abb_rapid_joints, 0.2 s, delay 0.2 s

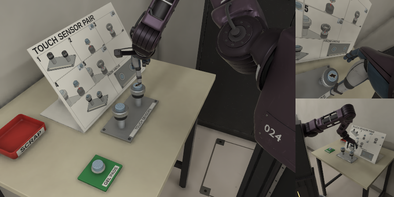R joints 43 129 -90 137 50 -71 144, 104 -508 139, 0 0 -100, -42 -91 0, 75, tips 13 -5 105, 20 83 106, 5 84 105, -8 34 56, -18 33 50. Torso joints 672. Base. Camera 497 113 630, -44 -63 -63, -82 57 0
MoveAbsJ [42.6,128.7,-89.5,136.8,50.4,-70.7,144.3], vmax, fine, tool0;
g_MoveTo 75.0;
Set_thumb [12.7,-4.6,104.7];
Set_index [19.6,82.6,105.6];
Set_middle [5.2,83.5,105.3];
Set_ring [-8.4,33.7,55.6];
Set_little [-17.9,32.7,50.3];
Set_torso [672.2];
Set_base [0.0,0.0,0.0];

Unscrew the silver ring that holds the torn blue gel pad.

MoveAbsJ [42.7,121.7,-95.9,133.9,44.1,-69.9,150.0], vmax, fine, tool0;
g_MoveTo 63.7;
Set_thumb [12.7,6.8,105.1];
Set_index [19.6,76.2,105.9];
Set_middle [5.2,76.6,105.3];
Set_little [-17.2,32.7,50.3];
Set_base [-0.1,0.0,0.0];
